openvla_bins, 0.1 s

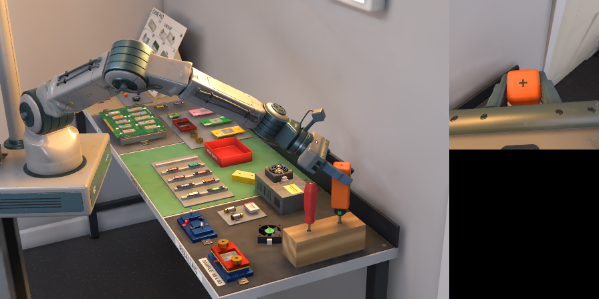R 289 61 1660, 82 57 6, -22 41 -89, 42. Base. Camera 943, -3 -91 -41

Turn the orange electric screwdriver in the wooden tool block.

127 128 127 129 141 135 73 128 128 128
